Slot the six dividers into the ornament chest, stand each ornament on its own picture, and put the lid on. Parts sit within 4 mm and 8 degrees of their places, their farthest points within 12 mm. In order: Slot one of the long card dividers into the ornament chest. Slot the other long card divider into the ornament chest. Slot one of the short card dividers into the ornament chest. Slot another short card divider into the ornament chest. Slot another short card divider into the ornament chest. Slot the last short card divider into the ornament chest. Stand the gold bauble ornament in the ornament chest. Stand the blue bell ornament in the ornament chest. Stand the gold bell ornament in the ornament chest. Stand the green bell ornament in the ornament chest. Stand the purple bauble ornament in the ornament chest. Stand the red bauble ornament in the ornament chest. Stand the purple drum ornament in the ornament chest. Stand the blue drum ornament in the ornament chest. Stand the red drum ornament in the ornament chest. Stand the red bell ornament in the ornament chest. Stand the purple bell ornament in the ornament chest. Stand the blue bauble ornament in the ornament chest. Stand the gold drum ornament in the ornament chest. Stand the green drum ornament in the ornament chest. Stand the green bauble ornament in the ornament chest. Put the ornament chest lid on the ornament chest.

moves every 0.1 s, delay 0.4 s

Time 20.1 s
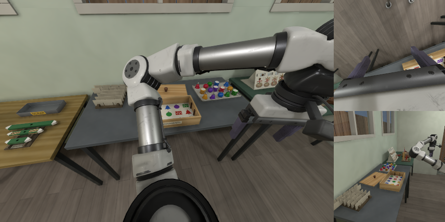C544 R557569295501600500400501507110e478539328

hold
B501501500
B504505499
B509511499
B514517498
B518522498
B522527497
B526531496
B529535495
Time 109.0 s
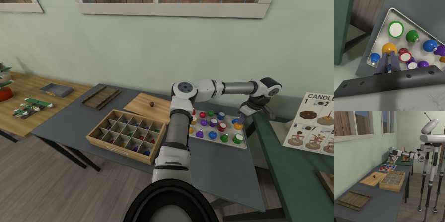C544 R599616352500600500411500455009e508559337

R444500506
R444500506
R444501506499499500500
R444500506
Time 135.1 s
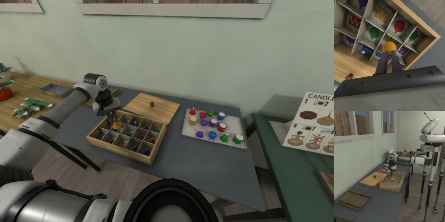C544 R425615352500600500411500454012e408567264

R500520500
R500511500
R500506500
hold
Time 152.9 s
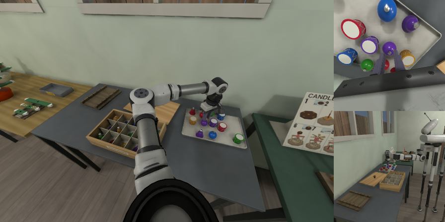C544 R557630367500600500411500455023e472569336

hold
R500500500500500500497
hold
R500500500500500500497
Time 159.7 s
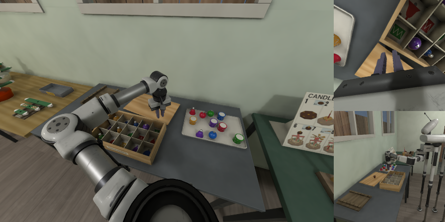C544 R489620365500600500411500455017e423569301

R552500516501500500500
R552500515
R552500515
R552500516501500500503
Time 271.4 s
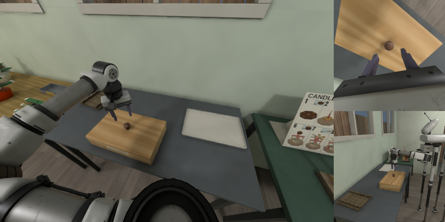C544 R442601347500600500411500454060e410558264

hold
hold
hold
hold
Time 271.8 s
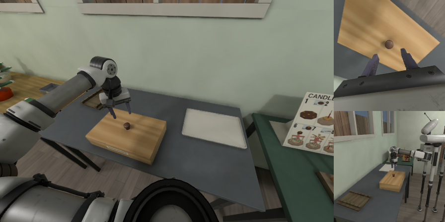C544 R442598347500600500411500454060e411554263

hold
hold
hold
hold
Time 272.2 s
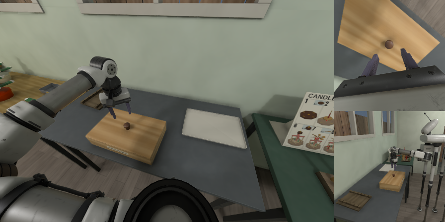C544 R442598347500600500411500454060e411554263

hold
hold
hold
hold
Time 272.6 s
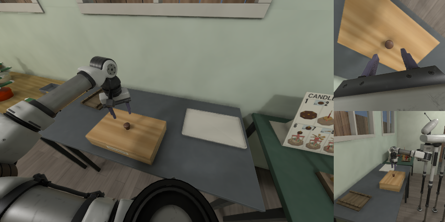C544 R442598347500600500411500454060e411554263

done
